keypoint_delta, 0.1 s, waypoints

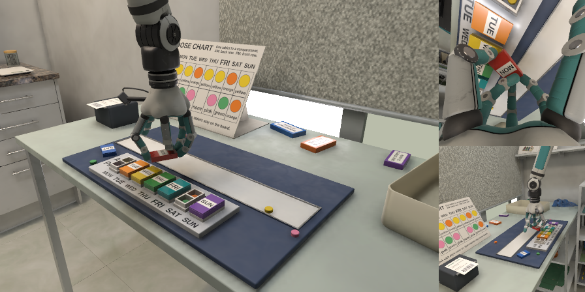R -114 302 676, 2 100 0, 93 -2 37, 49, tips 0 -52 146, 112 -37 130, 12 18 146, -13 18 146, 6 2 134. Base. Camera 383, 0 40 92, 100 1 0

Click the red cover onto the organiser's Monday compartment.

R432501519522499492473501514t500509498i500500499m498494497r502494497l500500500 B500500500
